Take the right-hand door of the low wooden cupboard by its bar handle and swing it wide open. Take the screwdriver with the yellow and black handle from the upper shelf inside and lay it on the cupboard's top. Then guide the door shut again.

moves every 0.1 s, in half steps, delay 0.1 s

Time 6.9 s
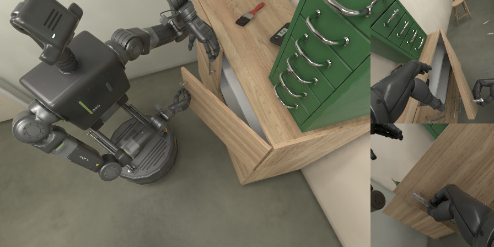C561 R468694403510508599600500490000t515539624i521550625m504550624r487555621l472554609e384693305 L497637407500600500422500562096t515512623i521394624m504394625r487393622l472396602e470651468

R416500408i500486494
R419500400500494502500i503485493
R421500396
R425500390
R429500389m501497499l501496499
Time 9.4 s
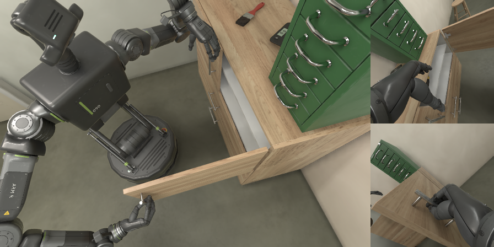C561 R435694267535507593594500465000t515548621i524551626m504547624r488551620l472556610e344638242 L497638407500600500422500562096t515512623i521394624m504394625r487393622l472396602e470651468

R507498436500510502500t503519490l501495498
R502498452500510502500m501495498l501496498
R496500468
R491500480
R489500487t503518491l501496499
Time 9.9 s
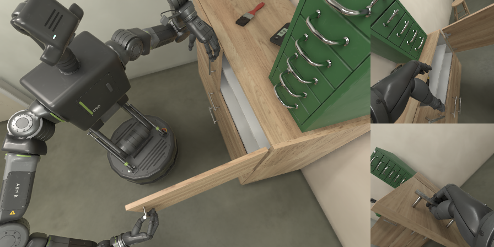C561 R438694259538505592592500462000t515549621i524552626m504548624r488551620l472557610e348639242 L497638407500600500422500562096t515512623i521394624m504394625r487393622l472396602e470651468

hold
hold
L508502498496500500500t500495501i500505501m500506500r500506500l500504502e490504506
L524510495490502500500t500489501i500511501m500511500r500511500l500508504e477510511
L546522492480502501500t500488501i500512501m500512500r500512500l500507504e463524514
L560538491472502501500t500487500i500512500m500512500r500512500l500505502e454546506
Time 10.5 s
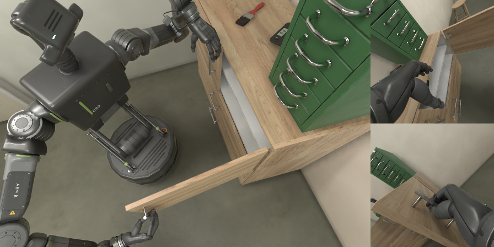C561 R438694259539506592592500461000t515549621i524552626m504548624r488551620l471557610e347639242 L500639406500600496422502563086t515504624i521404626m504402625r488402622l472402605e468652469

L560564493460498500500t500488500i500511500m500512500r500512500l501506503
R486500489 L546590496450494500500t500488500i500511500m500512500r500512500l501508503
L513612487446488495500t500489500i500511500m500512500r500512500l500511502
L481620475448482494500t500493500i500503500m500501500r500505500l500510501
Rl501495498 L466620464454474490500t500501500i500501500m500501500l500501500
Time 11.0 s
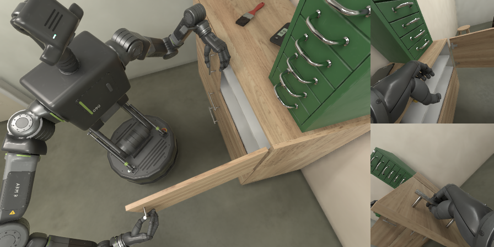C561 R438694259539506592592500461000t515549621i524552626m504548624r488551620l471557610e347639242 L510658403501592462420524555049t515485624i521421626m504421625r488421622l473415610e450674463

L470620463456466490500t500498500i500502500m500503500r500502500l500502500
L494612466460460490500t500493499i500506499m500504499l500505500e331560394
R488500489 L519600473464454490500t500499500i500502500m500502500l500501500e365524426
L549584482469450489500t500496500i500503500m500502500l500502500e412506456
L567572487471450487500t500502500i500499500m500501500e452508460
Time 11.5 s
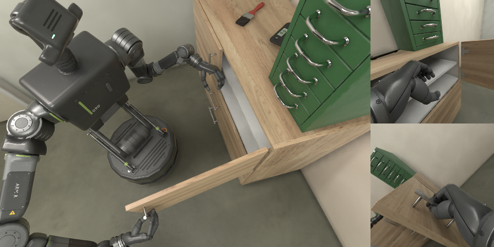C561 R438694259538506592592500461000t515549621i524552626m504548624r488551620l471557610e348639242 L510684395523575438412543518043t515482624i521424625m504423625r488423622l472419610e412694440

L571552489475454487500t500501500e488512463
L566534491476462489500e506514462
L552516494482470491500e514514467
L538504498488480491500
L518500499494490496500
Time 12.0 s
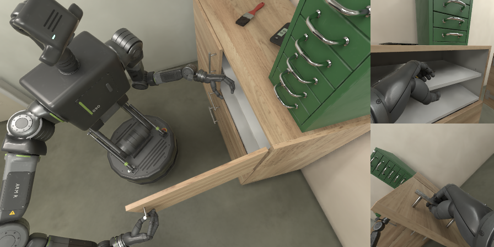C561 R438694259539506592592500461000t515549621i524552626m504548624r488551620l471557610e347639242 L526694393549560437416551482043t515482624i521424625m504424625r488423622l472421610e407696432

L506496500498496498500
hold
hold
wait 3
L496492498
hold
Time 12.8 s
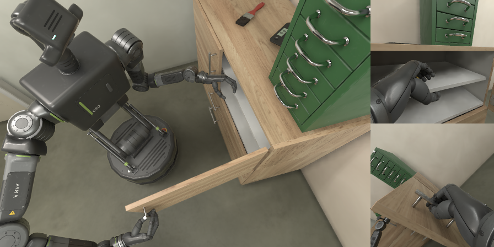C561 R438694259539506592592500461000t515549621i524552626m504548624r488551620l471557610e347639242 L528694393552558437417551479043t515482624i521424625m504424625r488423622l472421610e408697429

hold
hold
L508500500500498500500e510500504
L524502501500494498500e524502505
L550502506500492498500
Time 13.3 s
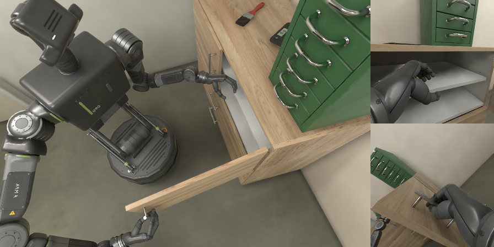C561 R438694259539506592592500461000t515549621i524552626m504548624r488551620l471557610e347639242 L529693393552558438417551478043t515482624i521424625m504424625r488423622l472421610e408698429

L570500509500490496500
L583496516500490496500
L589494520500490496500
L589492528502490498500
L584494534502488500500
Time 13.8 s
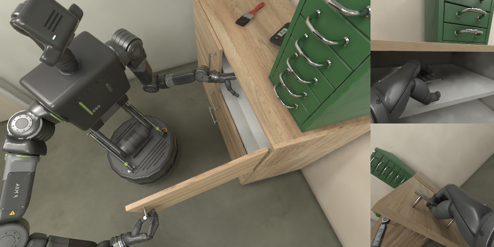C561 R438694259539506592592500461000t515549621i524552626m504548624r488551620l471557610e347639242 L547694396558557442420553472043t515482624i521424625m504424625r488423622l472421610e422699427

L566500545504486510500
L542506552503484520500e547496480
L516508549503484524500e526496491
L498508538503488520500
L489510526503492516500
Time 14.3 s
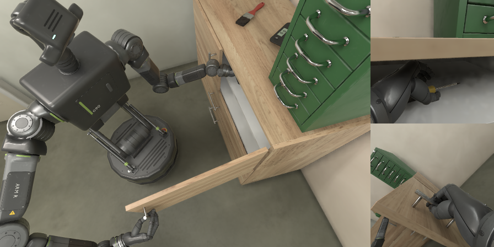C561 R438694259539506592592500461000t515549621i524552626m504548624r488551620l471557610e347639242 L559696407556566450417543464043t515482624i521424625m504424625r488423622l472421610e436698425

L487508519503494514500
L491508514501494512500
L498506510502496510500
L500504504
hold
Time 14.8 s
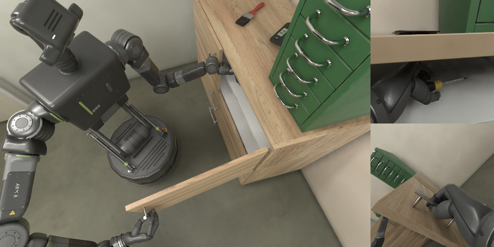C561 R438694259539506592592500461000t515549621i524552626m504548624r488551620l471557610e347639242 L558699411552571453415536461043t515482624i521424625m504424625r488423622l472421610e437698424

L496496500500498500500
hold
hold
L498496500
L500498500t500495500i500505500m500504500r500505500l500504500
L506498502
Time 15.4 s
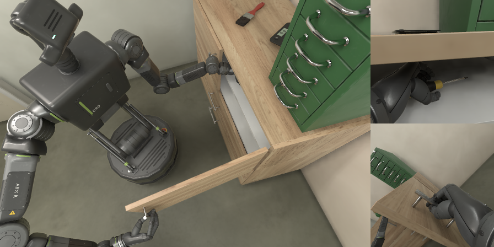C561 R438694259539506592592500461000t515549621i524552626m504548624r488551620l471557610e347639242 L558699411552571453415535460043t515482624i521424625m504424625r488424622l472421610e437699423

L508500502500502502500i500504500m500504500r500505500
L504500500t500496500i500504500m500504500r500505500l500504500
L500502500502500502500t500496500i500504500m500504500r500505500l500504500
Lt500496500i500504500m500504500r500505500l500504500
L496500500500500502500t500496500i500504500m500504500r500505500l500505500
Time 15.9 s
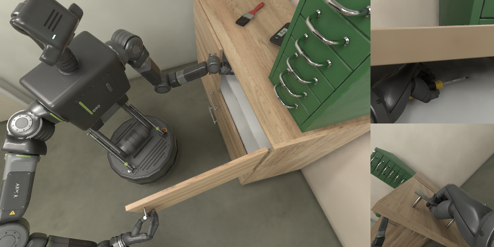C561 R438694259539506592592500461000t515549621i524552626m504548624r488551620l471557610e347639242 L559700411551572453415534461029t515475624i521432625m504431625r488432622l472428610e439698424

L496502500500500502500t500496500i500504500m500504500r500505500l500505500
Lt500499500i500504500m500499500r500505500l500505500
Lt499501500i500504500m500499500r500506500l500506500
Li500502500r500501500l500506500
Lt500491498i500502499m500503499r500503499l500503500
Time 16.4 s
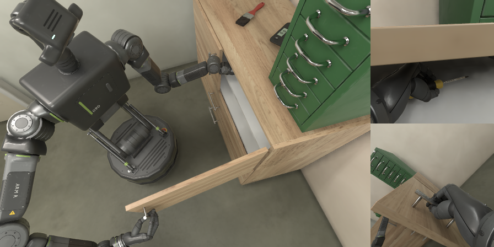C561 R438694259539506592592500461000t515549621i524552626m504548624r488551620l471557610e347639242 L559700412550573454415534461025t515475625i521437626m504432625r488437623l472438610e439698424

L494498498t501482495i500505498m500505499r500504498
L486490495t502478493i500509497m500506498
L474486493498500498500t501481494e482504505
L460484490498500496500i499510497m500507498e463504518
L443486487498502494500t499483495e444502533
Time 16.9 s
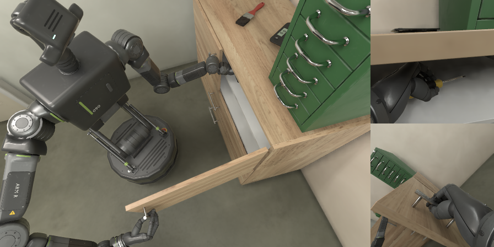C561 R438694259539506592592500461000t515549621i524552626m504548624r488551620l471557610e347639242 L555699410551572453415534461019t517470624i521438625m504434625r487438622l472438610e435699425

L425486482498502494500e426498543
L413486480498502494500t499482495m501507498l501501500e418492550
L409482478498504498500e419486554
L411476480500504502500e431480557
L415472480500506506500t498481494m500508497e443474561
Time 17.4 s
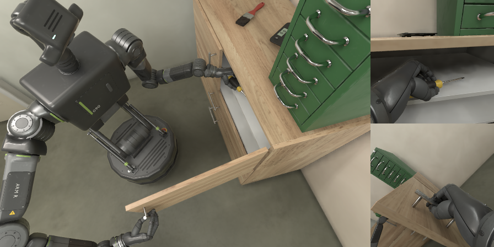C561 R438694259539506592592500461000t515549621i524552626m504548624r488551620l471557610e347639242 L539697406552570452415536462018t517470624i521439625m504434625r487439621l473439610e421698433

L429474483e455472560
L445480487e466476544
L464486492498502500500
L482490495
hold
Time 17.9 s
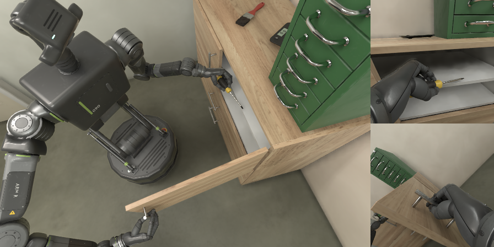C561 R438694259539506592592500461000t515549621i524552626m504548624r488551620l471557610e347639242 L525693403549571450413534463018t516470624i521440625m503434625r487439621l473439610e410692444

hold
hold
L488488505498502496500t498479492i500509497m501509496
L477478515496506492500t498477491i500510497m501510496r501503499
L461462526495508482500t499476491l500501500
L450448534493510474500i499510497
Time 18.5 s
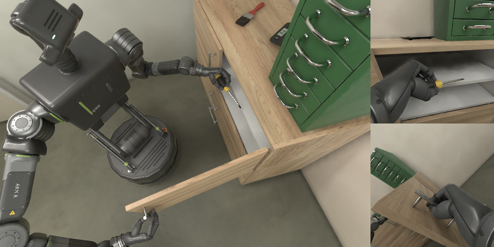C561 R438694259539506592592500461000t515549621i524552626m504548624r488551620l471557610e347639242 L522690405551568447414538466017t516469624i521441625m504434625r488438621l473440610e405689448

L446434536494510462500m501511496
L450424536494508456500t499476491
L462418532494502450500
L477412529494498450500
L499408528494490452500
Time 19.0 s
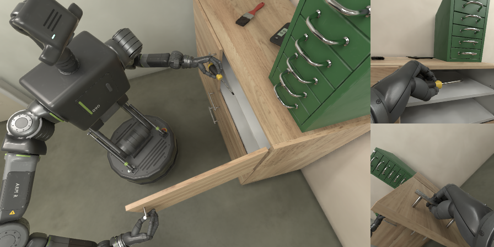C561 R438694259539506592592500461000t515549621i524552626m504548624r488551620l471557610e348639242 L514674412566548442428561467017t516469624i521441625m504434625r488438621l473440610e391680455

L521404527496482458500
L549410528497472474500
L571420527498466490500
L591436528498464510500
L601450529499468522500
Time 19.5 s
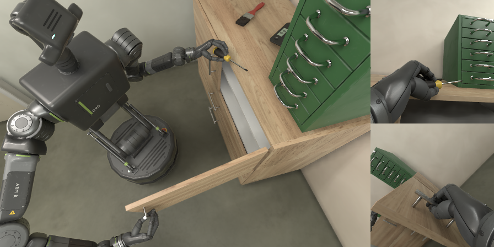C561 R438694259539506592592500461000t515549621i524552626m504548624r488551620l471557610e348639242 L524654420585530456450574455017t516469624i521441625m504434625r488438621l473440610e399691442

L604464535498480534500
L602478543498494542500e659476560
L586494548498512542500e617442614
L564506547498526538500e572422632
L542520540499534530500
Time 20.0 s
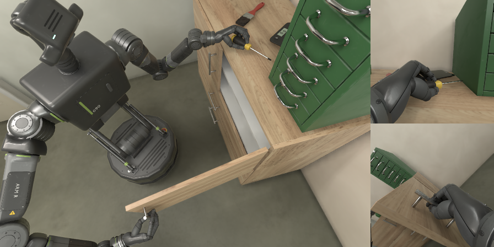C561 R438694259539506592592500461000t515549621i524552626m504548624r488551620l471557610e347639242 L548650430573554458432556453017t516469624i521441625m504434625r488438621l473440610e437689450

L529524531499534524500
L515528523497526516500
L507524514498518510500
L500524508
L498522504500504502500
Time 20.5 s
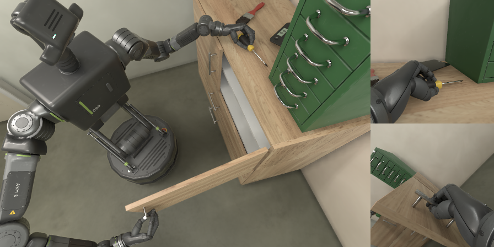C561 R438694259539506592592500461000t515549621i524552626m504548624r488551620l471557610e347639242 L552657435556562445417545467017t516469624i521441625m504434625r488438621l473440610e437678464

hold
L498504500
hold
hold
hold
hold
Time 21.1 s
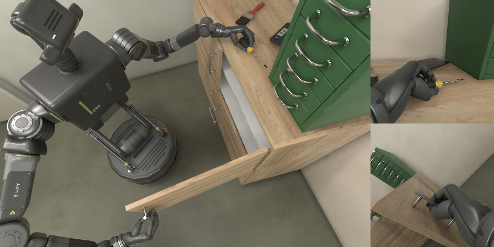C561 R438694259539506592592500461000t515549621i524552626m504548624r488551620l471557610e347639242 L552660435555562444417545467017t516469624i521441625m504434625r488438622l473440610e437678464

hold
L496496498
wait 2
L496494498t499487497i500504499m500506498r500502500
L496492498t499500500i500501500m500501500r500500501
L496490498t500501500i500499500m500499500r500499500l500499500
L496490500t500501500i500498500m500498500r500498499l500498500
L496490500t500501500i500497500m500497500r500497499l500497500
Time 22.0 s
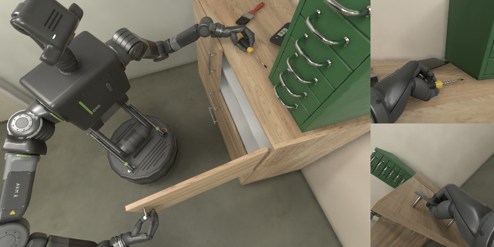C561 R438694259539506592592500461000t515549621i524552626m504548624r488551620l471557610e347639242 L552659434555562444417545467020t516472625i521440625m504433626r488437622l473440610e437678464

L496488500t500502499i500496500m500497500r500497500l500496500
L494482502t500507499i500490500m500492499r500491500l500489500
L490474502t500509500i500488501m500492500r500490500l500488500
L484462501m500496500r500492500l500490500
L476452499i500495500l500494499
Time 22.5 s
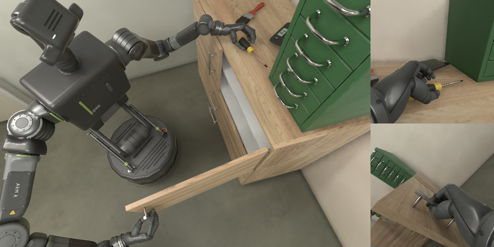C561 R438694259539506592592500461000t515549621i524552626m504548624r488551620l471557610e347639242 L551656435555562444417545467038t515480624i521428625m504424625r487427622l473427610e437677465

L464444492
L457442488l500498500
L459448486
L467462488
L480480493500502500500
